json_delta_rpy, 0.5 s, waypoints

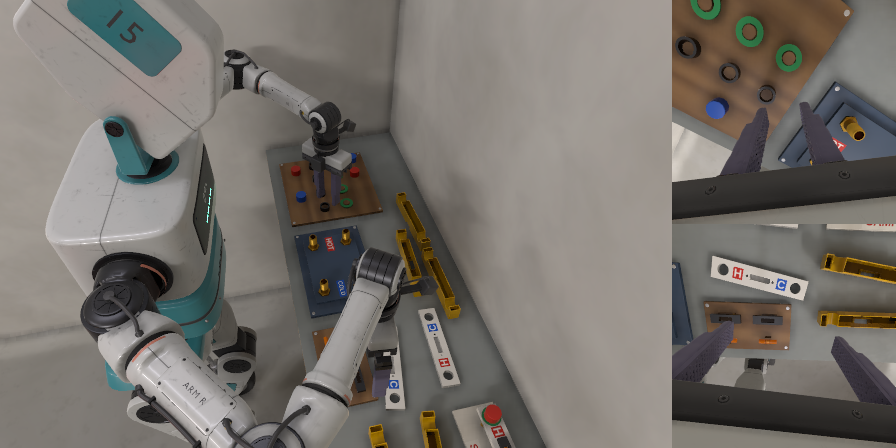R 426 -217 167, 0 0 -100, 0 -100 0, 128. L 388 322 75, 0 -1 -100, 73 -68 0, 41. Base. Camera 325 -643 991, 6 68 -73, 99 -10 -2

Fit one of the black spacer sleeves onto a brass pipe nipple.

{"right": {"position": {"x": 0.2, "y": -0.2, "z": -0.2}}, "left": {"position": {"x": -8.9, "y": 28.2, "z": -15.0}, "rotation": {"roll": 0.3, "pitch": 0.1, "yaw": 0.2}}, "base": {"forward": -0.3, "left": -0.1, "turn_left": 0.0}}
